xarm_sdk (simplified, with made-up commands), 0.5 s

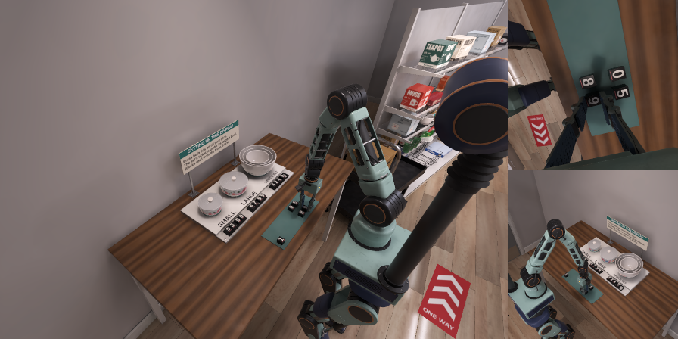R 335 -148 40, -1 0 -100, 100 -1 -1, 29. Base. Camera 50 694 944, 46 -63 -62, -81 -59 1
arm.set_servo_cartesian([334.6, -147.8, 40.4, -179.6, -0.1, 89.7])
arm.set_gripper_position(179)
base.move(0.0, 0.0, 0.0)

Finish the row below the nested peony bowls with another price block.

arm.set_servo_cartesian([388.5, -189.1, 81.5, -179.7, 0.0, 89.7])
arm.set_gripper_position(151)
